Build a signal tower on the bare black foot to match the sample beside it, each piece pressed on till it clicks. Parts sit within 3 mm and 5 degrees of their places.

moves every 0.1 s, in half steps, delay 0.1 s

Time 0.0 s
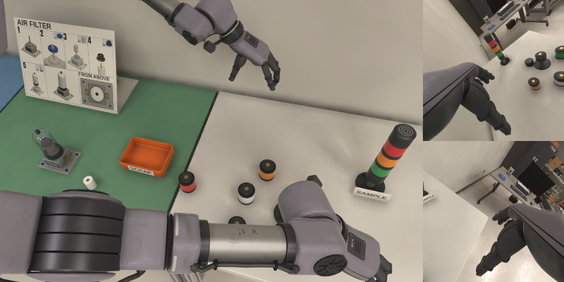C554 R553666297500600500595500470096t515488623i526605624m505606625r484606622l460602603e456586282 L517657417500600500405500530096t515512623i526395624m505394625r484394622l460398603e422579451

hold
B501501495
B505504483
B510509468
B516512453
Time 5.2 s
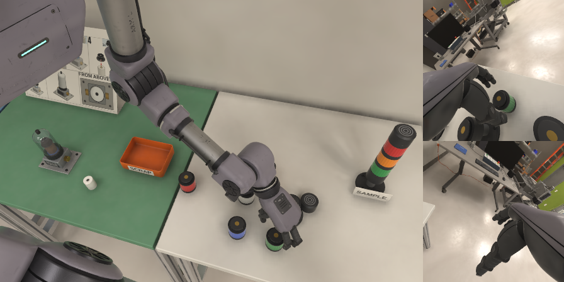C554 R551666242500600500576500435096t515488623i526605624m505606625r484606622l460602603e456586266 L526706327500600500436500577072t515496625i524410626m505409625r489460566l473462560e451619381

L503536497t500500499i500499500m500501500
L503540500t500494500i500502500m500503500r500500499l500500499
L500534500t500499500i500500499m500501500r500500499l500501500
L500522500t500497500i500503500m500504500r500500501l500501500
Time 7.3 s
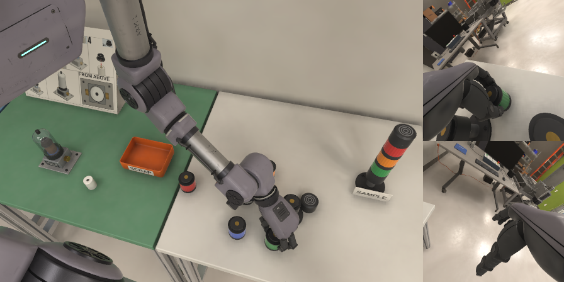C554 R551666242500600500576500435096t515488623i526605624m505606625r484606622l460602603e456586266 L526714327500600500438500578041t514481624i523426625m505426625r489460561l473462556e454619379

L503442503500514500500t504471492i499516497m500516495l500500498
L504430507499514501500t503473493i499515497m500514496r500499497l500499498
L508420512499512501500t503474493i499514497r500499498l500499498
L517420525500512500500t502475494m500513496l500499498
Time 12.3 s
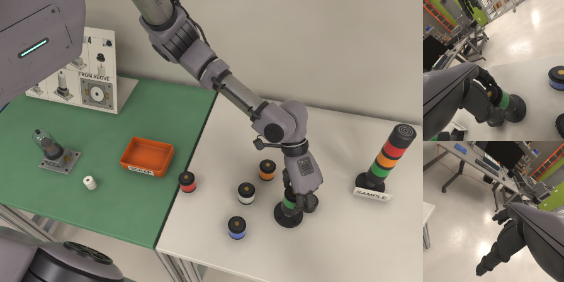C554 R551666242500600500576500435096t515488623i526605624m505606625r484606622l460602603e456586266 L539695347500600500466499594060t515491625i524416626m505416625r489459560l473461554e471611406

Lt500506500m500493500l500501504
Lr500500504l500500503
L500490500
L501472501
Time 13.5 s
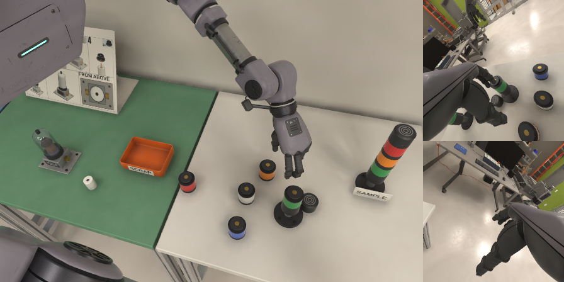C554 R551666242500600500576500435096t515488623i526605624m505606625r484606622l460602603e456586266 L532682369499600500467500594072t515497625i524410626m505410625r489460566l473462559e474587434

L479558563
L482574549
L489574529
L494564514
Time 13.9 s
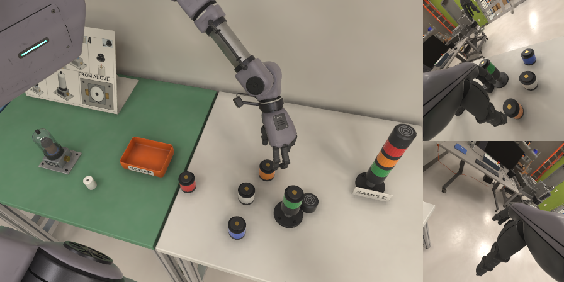C554 R551666242500600500576500435096t515488623i526605624m505606625r484606622l460602603e456586266 L528697380499600500467500594072t515497625i524410626m505410625r489460566l473462559e472591431

L498548507
L500532503501500499500
L501518501
L500508500
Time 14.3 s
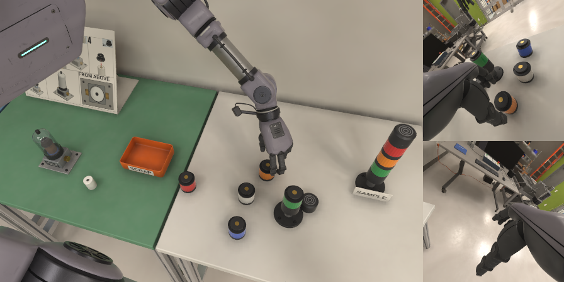C554 R551666242500600500576500435096t515488623i526605624m505606625r484606622l460602603e456586266 L528704381500600500467500594072t515497625i524410626m505410625r489460566l473462559e471597426

hold
hold
L500512500
L500526500i500501500m500502500
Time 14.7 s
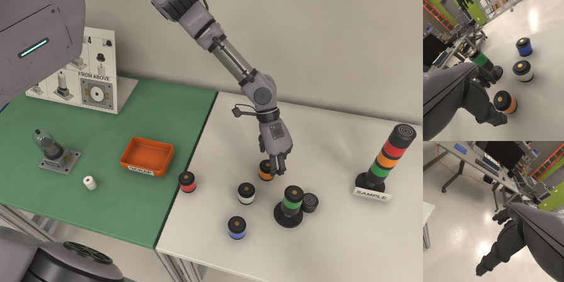C554 R551666242500600500576500435096t515488623i526605624m505606625r484606622l460602603e456586266 L528706381500600500467500594072t515497625i524410626m505410625r489460566l473462559e471598425

L500536500t500497500i500502500
L501540501t501496500m500503500
L500534500t500501500i500500499m500501500
L499522499t500499500i500503500m500503500
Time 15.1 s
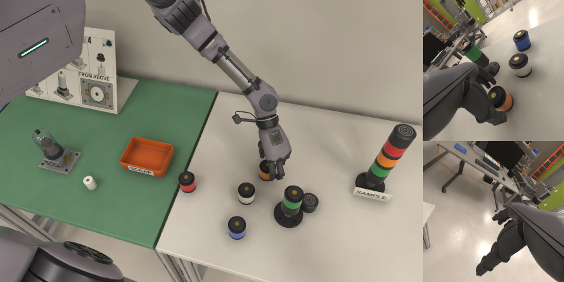C554 R551666242500600500576500435096t515488623i526605624m505606625r484606622l460602603e456586266 L528714381500600500467500594068t515495625i524412625m505412625r489460566l473462559e473603418

Li500501500m500501500
L500502500t501487499i500506500m500506499r500500499l500500499
Lt500501500i500501500m500501500r500500501l500500501
Lt500501500i500502500m500502500l500500501
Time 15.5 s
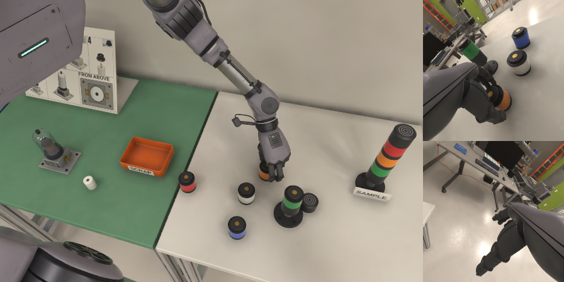C554 R551666242500600500576500435096t515488623i526605624m505606625r484606622l460602603e456586266 L528715381500600500467500594057t515489625i524416625m505416625r489460565l473462559e473604417

Lt500501500i500504500m500504500r500500501
Lt500493500i499508500m500508500
Lt500490500i499510500m500510500
Lt500489500i499511500m500510500
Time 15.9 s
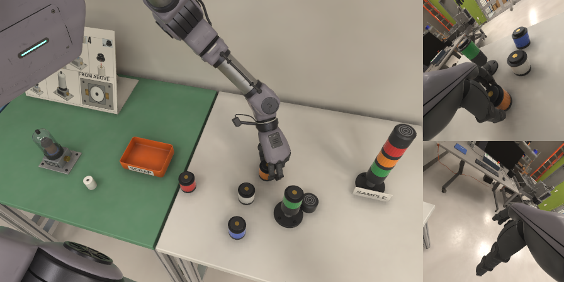C554 R551666242500600500576500435096t515488623i526605624m505606625r484606622l460602603e456586266 L528715381500600500467500594048t515486625i523423625m505423625r489460567l473462560e473604417

Lt500490500i500505500m500505500
Lt500499500i500501500m500501500
Lt501487497i500507498m500505498r500500498l500500498
Lt502475494i499513497m500511496r500500497
Lt503468491i499516496m500515495r500500497l500500497
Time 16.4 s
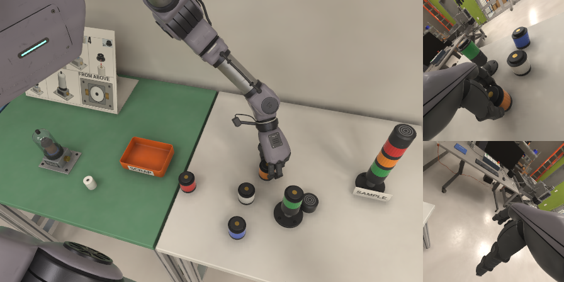C554 R551666242500600500576500435096t515488623i526605624m505606625r484606622l460602603e456586266 L528715381500600500467500594042t515483624i523426625m505427625r489460565l473462558e473604417

Lt503470492r500500497
Lt503468491i499518496m500516495r500500497l500500498
Lr500500497l500500498
Lt503469491r500500497l500500498
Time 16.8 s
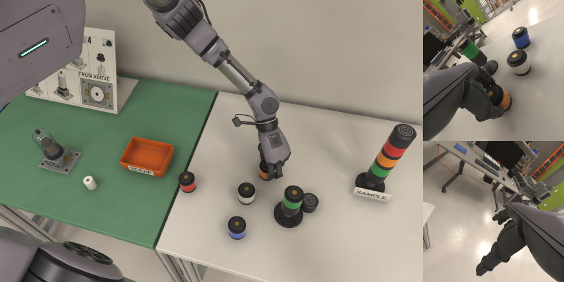C554 R551666242500600500576500435096t515488623i526605624m505606625r484606622l460602603e456586266 L528715381500600500467500594040t515482624i523426625m505428625r489460561l473462556e473604417

hold
L500496500t503471492i499516496m500514495r500499497l500499498
L501482501499502501500t503472493i499516497m500514496l500499498
L501462501500504500500t503473493r500499498l500499498
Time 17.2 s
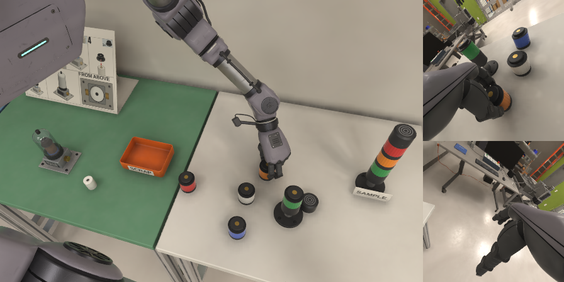C554 R551666242500600500576500435096t515488623i526605624m505606625r484606622l460602603e456586266 L528713381500600500467500595041t515482624i523426625m505428625r488459558l473461553e473603419

L501438499500506500500i499515497m500513496r500499499l500499498
L502422493500506500500t503474494r500499499
L508408482500506500500t502475494r500499499l500499499
L513404467499506499500i499514497m500512496r500499499l500499499
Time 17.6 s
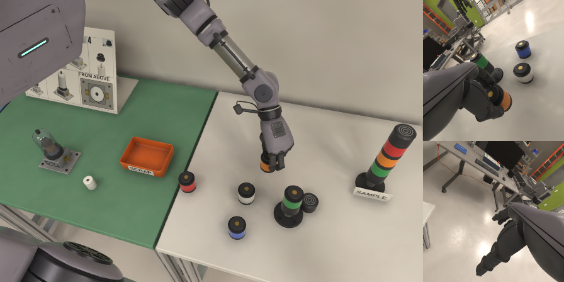C554 R551666242500600500576500435096t515488623i526605624m505606625r484606622l460602603e456586266 L529697379500600500472499596041t515483624i523426626m505428625r488458556l472460551e473592430

L518408451497506500500t502476494
L521414437499506501500
L526428428500504500500
L529436416500504500500
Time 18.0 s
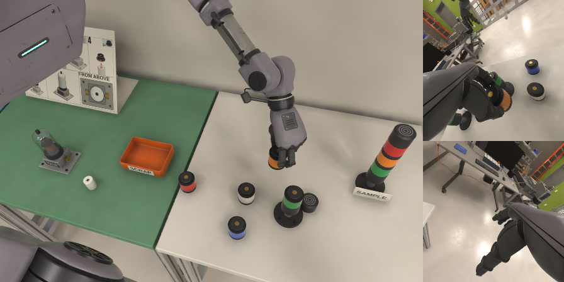C554 R551666242500600500576500435096t515488623i526605624m505606625r484606622l460602603e456586266 L533678366500600500476500597041t515483624i523426626m505428625r488457556l472460551e478585435

L531448412500506500500t503474494i499515497m500513496
L531464418499506499500
L521500437497506500500
L512532462499506501500
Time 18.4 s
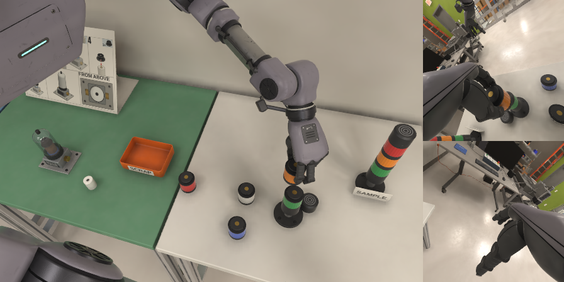C554 R551666242500600500576500435096t515488623i526605624m505606625r484606622l460602603e456586266 L539671349500600499480501598041t515483624i523426626m505428625r488457556l472460551e479597424

L505538482500506500500
L502526493
L500512500500502500500
hold
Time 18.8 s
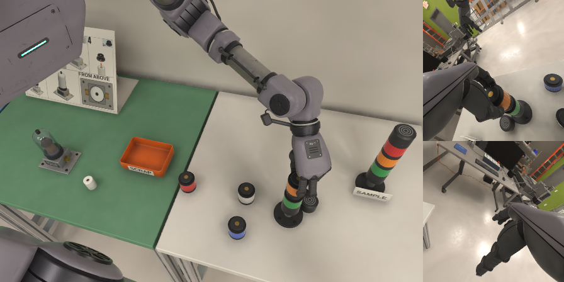C554 R551666242500600500576500435096t515488623i526605624m505606625r484606622l460602603e456586266 L540677347500600499483501599041t515483624i523426626m505428625r488457556l472460551e477602418

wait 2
L500500500
L501504499
L500508497501500499500
L500510497
